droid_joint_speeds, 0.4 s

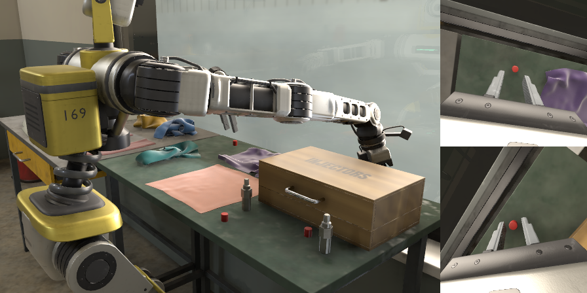R joints 80 16 -103 20 -94 63 -129, 668 -334 778, 24 -22 -94, -67 -74 0, 34. L joints 81 35 -85 57 77 -69 23, 640 290 832, 31 1 -95, 0 -100 -1, 40. Torso joints 341. Base. Camera -343 -896 1207, 59 76 -28, 78 -62 -1

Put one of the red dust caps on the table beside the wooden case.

[0.00, 0.00, 0.00, -0.01, 0.00, 0.00, 0.00, 1.00, 0.00, 0.00, 0.00, 0.00, 0.00, 0.00, 0.00, 0.64, 0.000, 0.000, 0.000, 0.000]
